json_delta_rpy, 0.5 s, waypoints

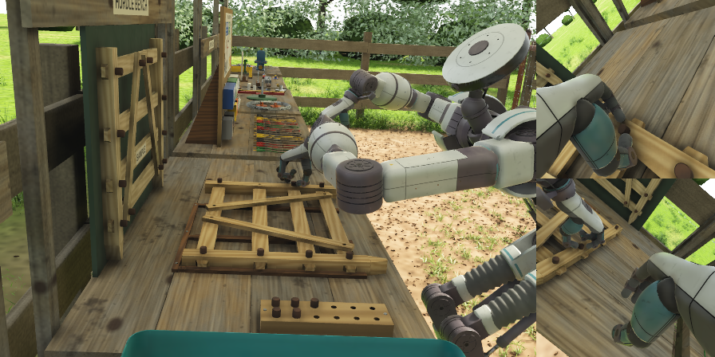R 528 -424 159, -1 0 -100, 98 17 -1, 52, tips 21 22 153, 30 94 155, 5 94 155. L 685 -215 38, 3 -2 -100, -84 55 -3, 12, tips 24 -35 133, 26 -81 135, 9 -54 92. Base. Camera 834 1540 588, -3 -96 -29, -100 2 5

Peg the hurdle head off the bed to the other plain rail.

{"right": {"grip": 0.43, "thumb": {"thumb_x": -0.1, "thumb_y": 0.1, "thumb_z": 0.0}, "index": {"index_x": 0.0, "index_y": 0.1, "index_z": 0.0}, "middle": {"middle_x": 0.0, "middle_y": -0.1, "middle_z": -0.1}}, "left": {"position": {"x": 0.7, "y": 46.5, "z": 39.9}, "thumb": {"thumb_x": 0.0, "thumb_y": -0.3, "thumb_z": 0.1}, "index": {"index_x": -0.3, "index_y": -0.1, "index_z": 0.4}, "middle": {"middle_x": 0.0, "middle_y": -0.2, "middle_z": -0.5}}}
